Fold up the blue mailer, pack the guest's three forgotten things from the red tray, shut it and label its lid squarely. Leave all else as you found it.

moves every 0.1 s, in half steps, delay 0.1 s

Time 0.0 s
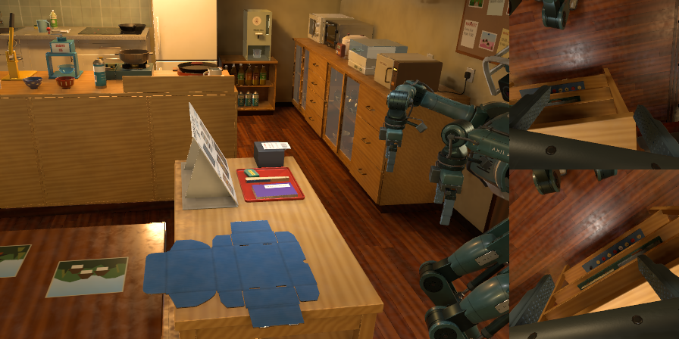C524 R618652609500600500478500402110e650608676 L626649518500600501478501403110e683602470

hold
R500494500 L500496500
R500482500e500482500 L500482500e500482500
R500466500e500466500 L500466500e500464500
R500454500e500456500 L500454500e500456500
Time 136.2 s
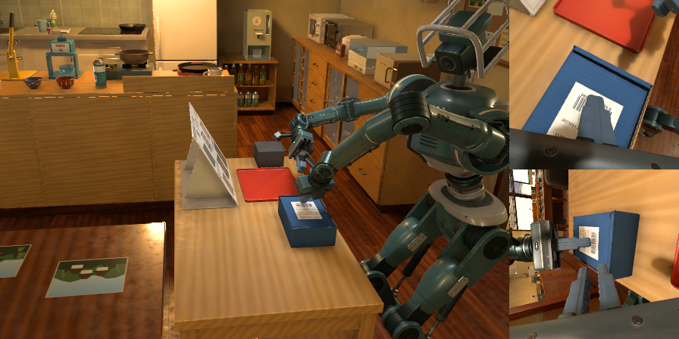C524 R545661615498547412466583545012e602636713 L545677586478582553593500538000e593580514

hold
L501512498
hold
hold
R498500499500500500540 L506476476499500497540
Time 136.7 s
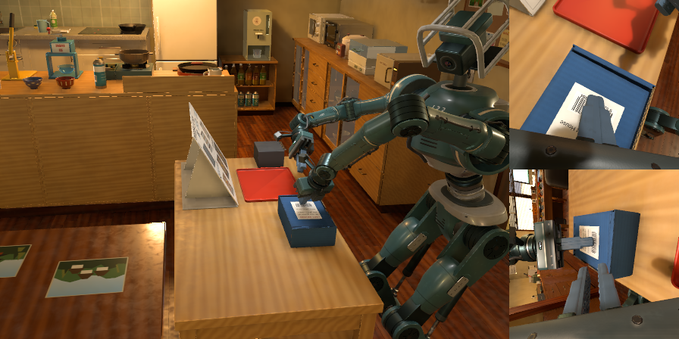C524 R546661614498547412466583545012e602636713 L544678586478581553593501538000e592582514

R498500499500500500540 L511444455499500497540
R501498498500500500540 L517432431500500500540
R502500501500500500540 L524446412500502500540
R500500500500500500540 L526458402500502500540
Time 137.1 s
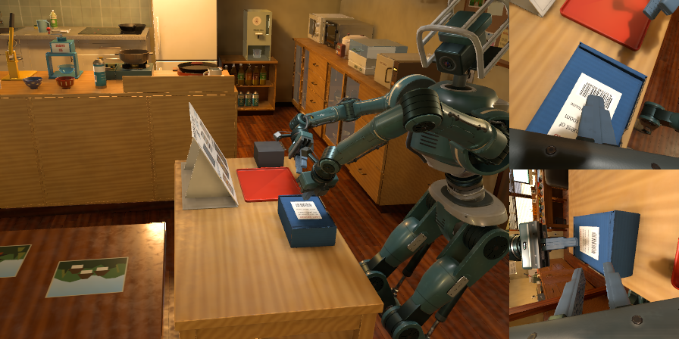C524 R545661614498547412466583545030e602636713 L547669577478582553592500538000e599575505

L527460400500500500540e575506409
R500500500 L527460400500500500540e584524404
L524464406500500500540e581536416
L514478443500500500539
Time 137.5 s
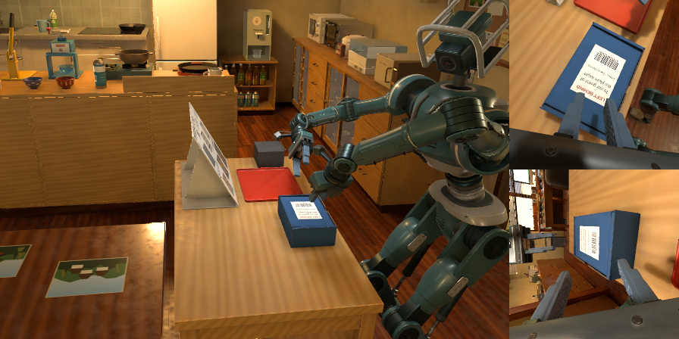C524 R545661614498547412466583544066e602636713 L552660555478582553593500538031e616576485

L504494482
hold
hold
L500500500
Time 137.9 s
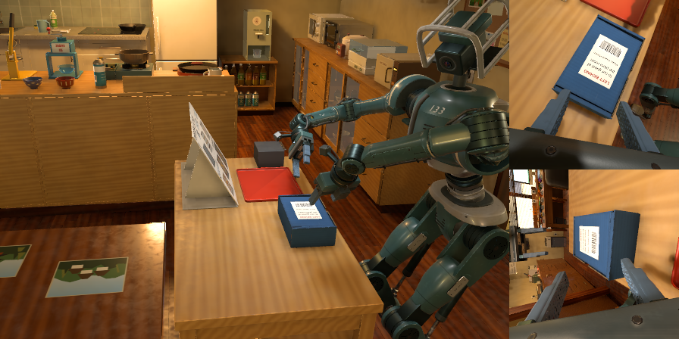C524 R545661614498547412466583544070e602636713 L554657548478582553593500538067e622579479

hold
hold
hold
hold
